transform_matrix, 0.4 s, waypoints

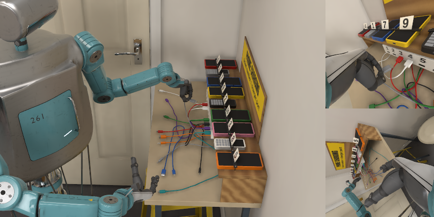R 433 125 201, -59 78 20, 35 48 -80, 96, tips 15 -12 123, 21 106 124, 4 106 125. L 183 672 97, 28 9 -96, 30 -95 0, 0, tips 18 -38 106, 19 -52 108, 6 -45 63. Base. Camera 1093 -535 1072, -55 62 -56, 75 67 0
right matrix: 0.723 0.354 -0.593 0.433 0.403 0.481 0.778 0.125 0.561 -0.802 0.205 0.201; gripper: 0.096; thumb: 0.015 -0.012 0.123; index: 0.021 0.106 0.124; middle: 0.004 0.106 0.125
left matrix: 0.911 0.301 0.282 0.183 0.288 -0.953 0.088 0.672 0.295 0.001 -0.955 0.097; gripper: 0.000; thumb: 0.018 -0.038 0.106; index: 0.019 -0.052 0.108; middle: 0.006 -0.045 0.063
base: 0.000 0.000 0.000

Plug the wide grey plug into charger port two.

right matrix: 0.723 0.354 -0.594 0.432 0.403 0.482 0.778 0.125 0.561 -0.802 0.205 0.201
left matrix: 0.747 0.619 0.243 0.186 0.589 -0.785 0.191 0.699 0.309 0.001 -0.951 0.077; thumb: 0.021 -0.055 0.095; index: 0.023 -0.037 0.096
